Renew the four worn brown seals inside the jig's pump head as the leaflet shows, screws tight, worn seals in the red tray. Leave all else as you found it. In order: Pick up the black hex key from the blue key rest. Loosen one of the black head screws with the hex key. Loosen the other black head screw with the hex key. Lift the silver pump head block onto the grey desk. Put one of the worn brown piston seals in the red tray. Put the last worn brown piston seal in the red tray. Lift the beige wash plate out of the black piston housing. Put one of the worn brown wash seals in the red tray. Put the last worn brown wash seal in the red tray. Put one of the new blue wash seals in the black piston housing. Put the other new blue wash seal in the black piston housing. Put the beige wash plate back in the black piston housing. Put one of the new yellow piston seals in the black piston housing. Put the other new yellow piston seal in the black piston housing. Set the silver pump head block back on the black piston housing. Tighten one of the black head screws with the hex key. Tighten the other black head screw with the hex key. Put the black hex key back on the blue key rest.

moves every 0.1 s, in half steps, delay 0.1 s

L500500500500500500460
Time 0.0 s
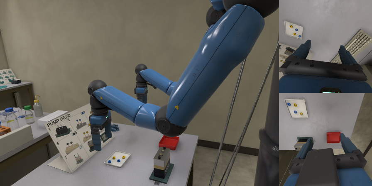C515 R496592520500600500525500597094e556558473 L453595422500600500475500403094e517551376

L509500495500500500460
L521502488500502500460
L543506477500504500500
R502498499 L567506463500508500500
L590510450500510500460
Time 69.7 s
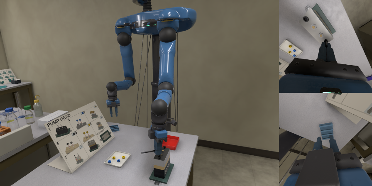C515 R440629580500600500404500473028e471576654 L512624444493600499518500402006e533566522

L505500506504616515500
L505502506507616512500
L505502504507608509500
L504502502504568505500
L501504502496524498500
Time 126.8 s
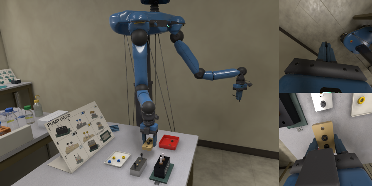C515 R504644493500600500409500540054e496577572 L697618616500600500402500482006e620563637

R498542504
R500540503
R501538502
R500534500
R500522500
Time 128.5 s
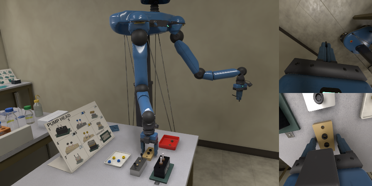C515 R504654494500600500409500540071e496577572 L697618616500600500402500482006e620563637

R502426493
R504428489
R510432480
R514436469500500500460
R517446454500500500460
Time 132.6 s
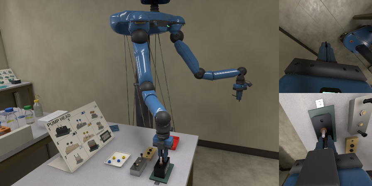C515 R520644458499600500409500540017e504566534 L697618616500600500402500482006e620563637

R500456500
R500440500
R501436504
R504442512
R510464530
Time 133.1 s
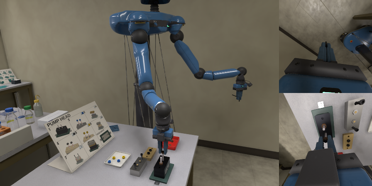C515 R520630458500600499409500540017e504568538 L697618616500600500402500482006e620563637

R518490549
R527514570
R535528587
R539534599
R539536602
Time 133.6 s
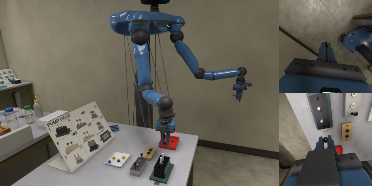C515 R526630473499600499409500540017e503573550 L697618616500600500402500482006e620563637

R539538602
R540536601
R540536601502498499500
R538536597
R532532587
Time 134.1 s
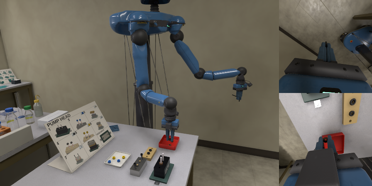C515 R537641504499600500408499540017e496577575 L697618616500600500402500482006e620563637

R526526573
R519518551
R512510529
R506504511
R501502504
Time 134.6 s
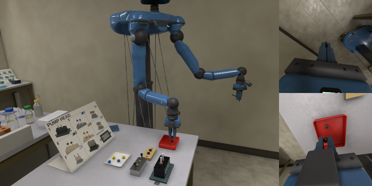C515 R543646519500600500408500540017e492577580 L697618616500600500402500482006e620563637

hold
hold
R500514500
R500530500
R500540500
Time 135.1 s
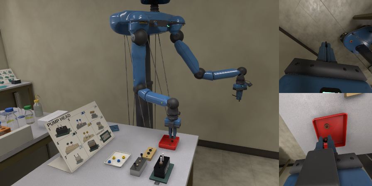C515 R543649519500600500408500540017e492577580 L697618616500600500402500482006e620563637

R500544500
R500536500
R499522498499500498510
R500510500499500498506
hold
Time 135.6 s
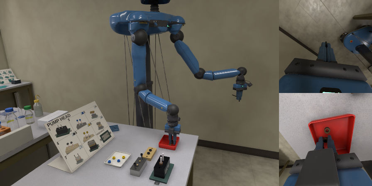C515 R543658519500600500408500540017e493577579 L697618616500600500402500482006e620563637

hold
hold
hold
hold
hold
R497486500
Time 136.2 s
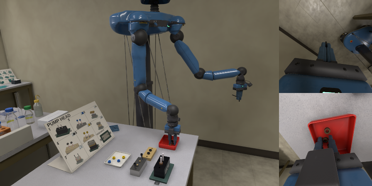C515 R543658519500600500408500540023e493577579 L697618616500600500402500482006e620563637

R497472500
R500454500
R499438498
R498432494
R495432486
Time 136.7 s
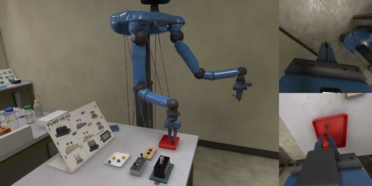C515 R542644519500600499408501540023e492577581 L697618616500600500402500482006e620563637

R490436477
R487442467
R483450455
R478460446501502502506
R473472432
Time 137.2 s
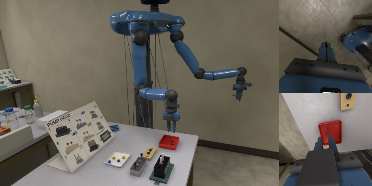C515 R538629509500600500408500540023e495577576 L697618616500600500402500482006e620563637

R467482419500500500500
R464490404
R458496393
R456500388
R456500388
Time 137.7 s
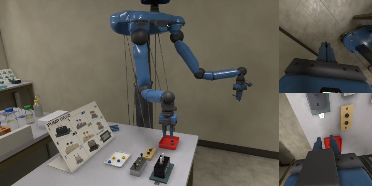C515 R528627482501600500408500540029e502575557 L697618616500600500402500482006e620563637

R455500390
R457502392
R461508404
R469512421
R480514448
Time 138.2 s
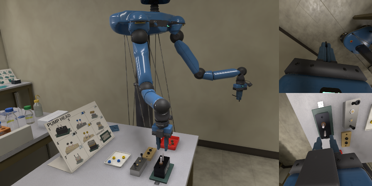C515 R518629454500600501408500540029e503566532 L697618616500600500402500482006e620563637

R490512470
R496508488
R500502497
hold
hold
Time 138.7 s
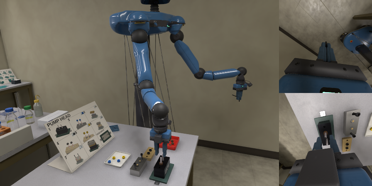C515 R516630450500600500408500540029e503563528 L697618616500600500402500482006e620563637

R500510500
R500522500
R500534500
R500540500
R498540501
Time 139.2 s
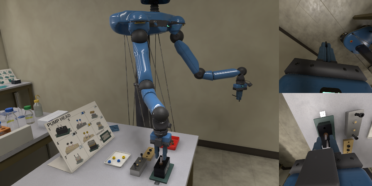C515 R516637450500600500408500540029e503562527 L697618616500600500402500482006e620563637

R498536501
R500526500
R500514500
R500506500
hold
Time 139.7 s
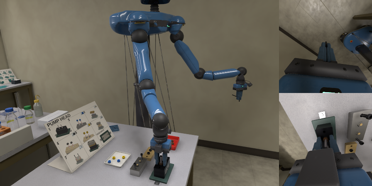C515 R516644450500600500408500540029e504561525 L697618616500600500402500482006e620563637

hold
R500500500500500500484
hold
hold
hold
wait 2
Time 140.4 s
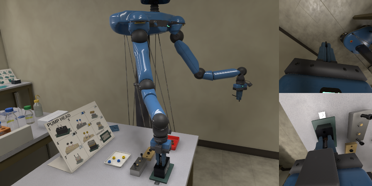C515 R516644450500600500408500540017e504561525 L697618616500600500402500482006e620563637

R501500502500500500495
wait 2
R500488500
R500472500
R500452500
R500438503
R501434507500498500500
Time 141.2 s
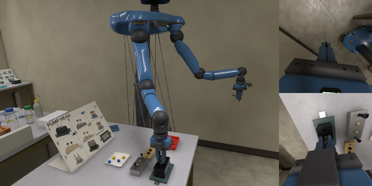C515 R516636450500600500408500540017e503563528 L697618616500600500402500482006e620563637

R504442515500494500500
R508466537500484500500
R514496560500474500500
R517518583501464502500
R522530600501458502500
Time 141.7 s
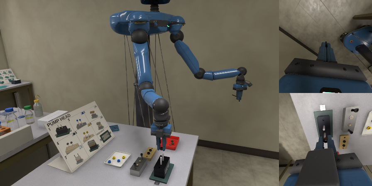C515 R518627460500600499403500526017e503570541 L697618616500600500402500482006e620563637

R523534608502454499500
R524536613502452499500
R524536613500452500500
R523536611500452500500
R525536610502452499500
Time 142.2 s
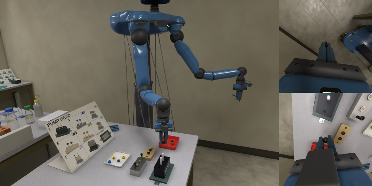C515 R525637490500600499402500481017e498577569 L697618616500600500402500482006e620563637

R523534608502452499500
R521530595500458500500
R517526581500466500500
R511520557502476499500
R509512534502484499500
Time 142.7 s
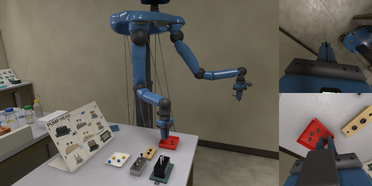C515 R530645517500600499417499445017e490576586 L697618616500600500402500482006e620563637

R504504515
hold
hold
R500514500
R500530500
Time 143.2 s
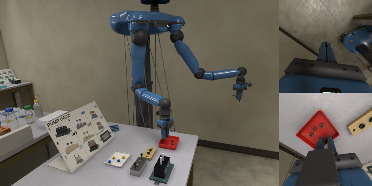C515 R531647519500600500419500441017e489576586 L697618616500600500402500482006e620563637

R500542500
R500546500
R500536500
R500522500500500500510
R500510500500500500506
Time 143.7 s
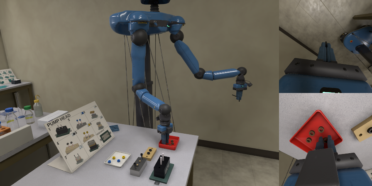C515 R531657519500600500419500441017e490577585 L697618616500600500402500482006e620563637

hold
hold
hold
hold
hold
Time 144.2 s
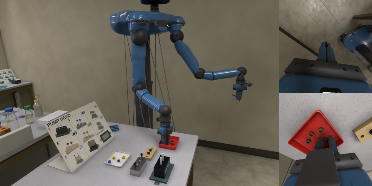C515 R531658519500600500419500441023e490577584 L697618616500600500402500482006e620563637

hold
R500488500
R498472501
R497454500
R492442496500502500506
R475452487500510500500
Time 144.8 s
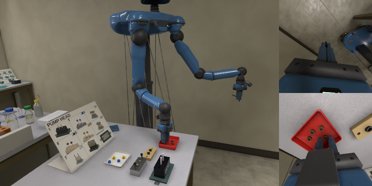C515 R530650519500600500419500441023e489576586 L697618616500600500402500482006e620563637

R455468474500518500500
R429486461500526500500
R411500450500534500500
R400506443500538500500
R396506441500540503500
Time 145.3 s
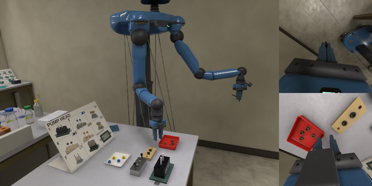C515 R513645509501600500408501462029e493577585 L697618616500600500402500482006e620563637

R395506443500540503500
R395506443500540503500
R393506441498540501500
R393506441500540500500
R393506441501540502500
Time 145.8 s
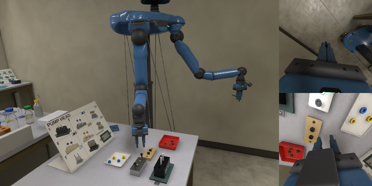C515 R484646493501600500400501499029e494577569 L697618616500600500402500482006e620563637

R396504441500538503500
R408504447500534503500
R424504458500530503500
R447502470498520501500
R468500482500512500500
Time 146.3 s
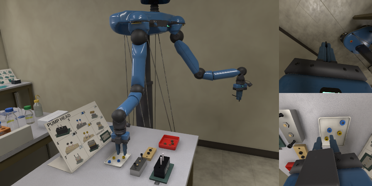C515 R460648479500600500405500530029e486573552 L697618616500600500402500482006e620563637

R485500491500506500500
hold
hold
hold
R504510505500510500500
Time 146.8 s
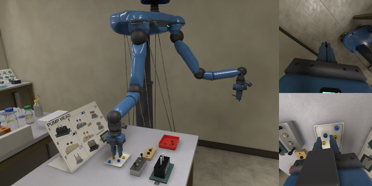C515 R457648477500600500406500534029e485573550 L697618616500600500402500482006e620563637

R506522508500518500500
R505534506500512500500
R501540502
R500532500
R498520501
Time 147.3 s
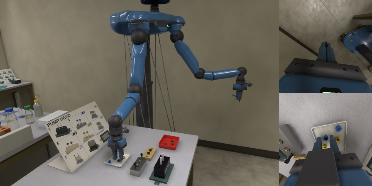C515 R458656479500600500409500541029e485573550 L697618616500600500402500482006e620563637

R498510501
R500502500
hold
R501500502500502500484
hold
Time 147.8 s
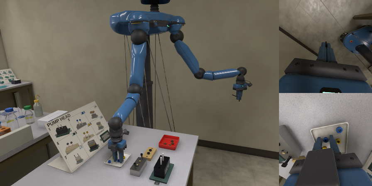C515 R458658479500600500409500542029e485572549 L697618616500600500402500482006e620563637

hold
hold
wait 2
R500500500500498500495
hold
hold
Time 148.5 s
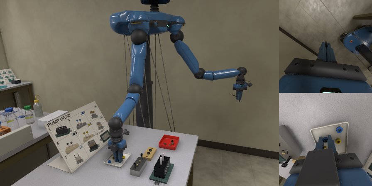C515 R458658479500600500409500542017e485572549 L697618616500600500402500482006e620563637

R500486500
R500470500
R500450500
R503436498
R509430495
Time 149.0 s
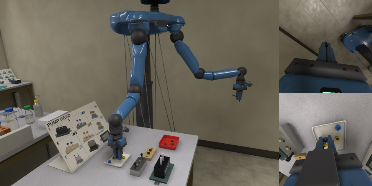C515 R458650478500600500409500541017e486573552 L697618616500600500402500482006e620563637

R517430492
R527434486
R535440480
R544450476
R555460473500500500500
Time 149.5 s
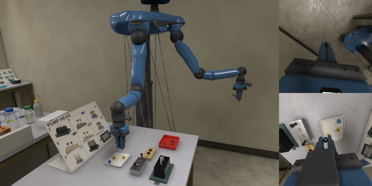C515 R465632475500600500409500541017e488573551 L697618616500600500402500482006e620563637

R567470466
R578480460
R592488452
R605496446500498500500
R611500444
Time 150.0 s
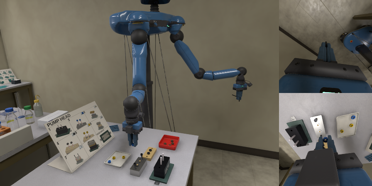C515 R487626464499600500409499541017e494571542 L697618616500600500402500482006e620563637

R608502447
R596506451
R581512457
R555514473
R531514484
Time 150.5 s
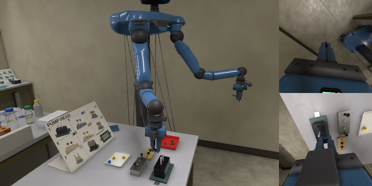C515 R514628451499600500409499541017e503564530 L697618616500600500402500482006e620563637

R512508493
hold
hold
hold
hold
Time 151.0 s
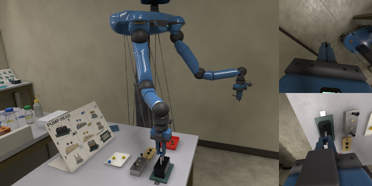C515 R516629450500600500409500541017e503563529 L697618616500600500402500482006e620563637

hold
R498510501
R498520501
R498522501
R499520498
R499522498
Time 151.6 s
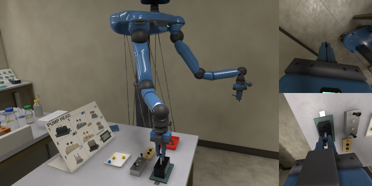C515 R516633450499600500409500541017e503563528 L697618616500600500402500482006e620563637

R500528500
R500536500
R500540500
R500530500
R500516500500498500511
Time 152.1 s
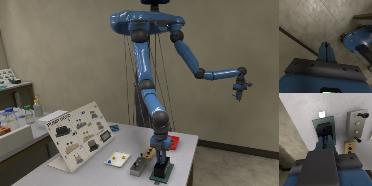C515 R516642450499600500409499541017e504561526 L697618616500600500402500482006e620563637

R500506500
hold
hold
hold
hold
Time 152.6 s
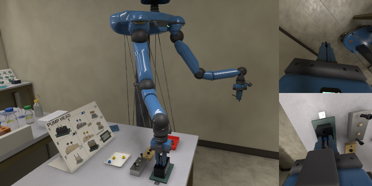C515 R516644450499600500408499540028e504561525 L697618616500600500402500482006e620563637

hold
hold
R500488503
R498472501
R500452500
R498436501
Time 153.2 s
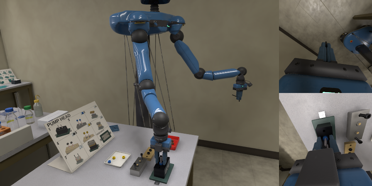C515 R516640450499600500408499540028e503562527 L697618616500600500402500482006e620563637

R488440507
R473454511
R448482518
R424510526502502499500
R405528534
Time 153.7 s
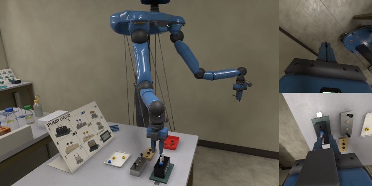C515 R508629453500600500408500540028e499566533 L697618616500600500402500482006e620563637

R393534538
R389536540
R388536541
R389536540498502501500
R389536540
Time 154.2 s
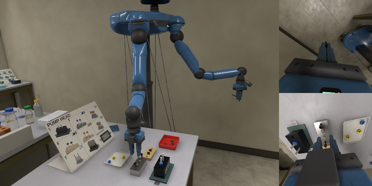C515 R478638463501600500409500541028e489570542 L697618616500600500402500482006e620563637

R388536539
R391536539
R401532536
R416526529
R442516520
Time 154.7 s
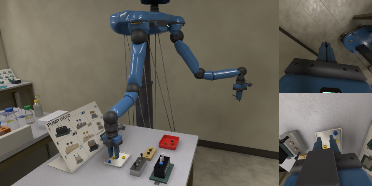C515 R451647472501600500409501541028e482570544 L697618616500600500402500482006e620563637

R466508511
R485504507
hold
R500500500
hold
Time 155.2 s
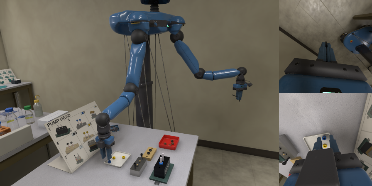C515 R442650475500600500409500541028e478569544 L697618616500600500402500482006e620563637

R501500502
R509506505
R515514509
R513526507
R508534504
R504528502
